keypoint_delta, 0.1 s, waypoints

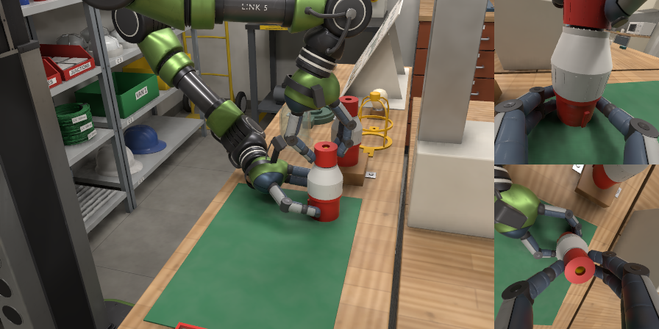R 116 359 723, 21 98 3, 96 -21 17, 31, tips 0 -24 145, 12 24 146, -12 25 146. L 114 468 728, 81 26 -52, -54 0 -84, 49, tips 0 33 145, 12 -33 146, -12 -33 146. Camera 492, -2 46 89, 100 5 0

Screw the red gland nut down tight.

R500500510514497499484503463t500521492i500485495m500482494 L498500497514501519495501497t500476494i500519496m500519496
